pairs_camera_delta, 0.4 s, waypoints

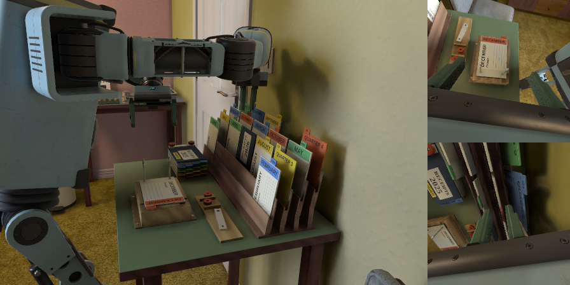R 116 -124 1117, -6 95 31, 95 -4 30, 24. L -178 -61 964, 14 86 -49, -98 4 -20, 110. Base. Camera 470, 2 -95 -31

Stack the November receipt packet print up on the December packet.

R: position x=-4 y=+39 z=+13 rotation rx=+0.2 ry=+0.0 rz=-0.2 | L: position x=+0 y=+0 z=-1 rotation rx=+0.0 ry=-0.1 rz=-0.1 | base forward=+0 left=+0 turn_left=+0.0
